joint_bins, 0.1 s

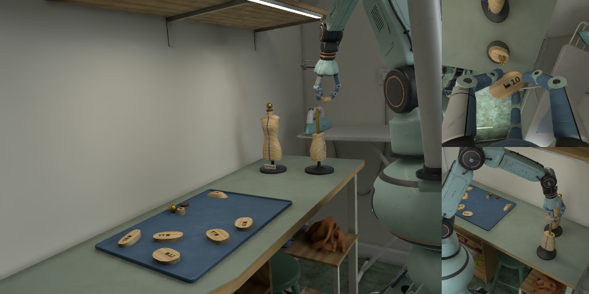R joints 50 18 95 9 47 49, 367 -419 330, 21 -19 -96, -25 -96 14, 42, tips 0 -33 147, 20 11 144, -27 17 147. Torso joints 295. Base. Camera -128 1005 419, 58 -79 -19, -81 -58 -9

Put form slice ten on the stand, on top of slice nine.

124 132 122 128 131 138 48 128 128 128 129 129 128 127 129 128 128 128 128 128
